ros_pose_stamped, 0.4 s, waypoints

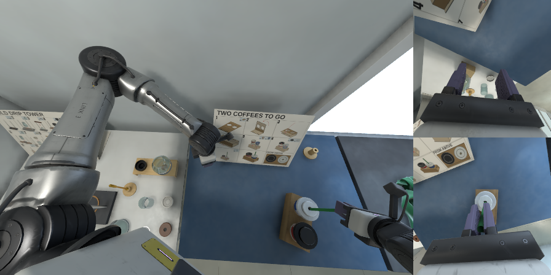R 417 -337 1043, 40 13 -91, 31 -95 0, 10. L 363 126 978, 0 0 -100, -68 -74 0, 60. Base. Camera 213 31 1520, 38 22 -90, 51 -86 0
right_pose: {position: {x: 0.4169, y: -0.3371, z: 1.0435}, orientation: {x: -0.965, y: -0.151, z: -0.212, w: 0.034}}
right_gripper: {position: 0.0095}
left_pose: {position: {x: 0.3632, y: 0.1260, z: 0.9783}, orientation: {x: 0.931, y: -0.364, z: 0.001, w: 0.001}}
left_gripper: {position: 0.0597}
base: {forward: 0.0000, left: 0.0000, turn_left: 0.000}

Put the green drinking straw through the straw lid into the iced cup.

right_pose: {position: {x: 0.4165, y: -0.3365, z: 0.9994}, orientation: {x: -0.965, y: -0.151, z: -0.213, w: 0.034}}
right_gripper: {position: 0.0087}
left_pose: {position: {x: 0.3631, y: 0.1262, z: 0.9784}, orientation: {x: 0.931, y: -0.365, z: 0.000, w: 0.001}}
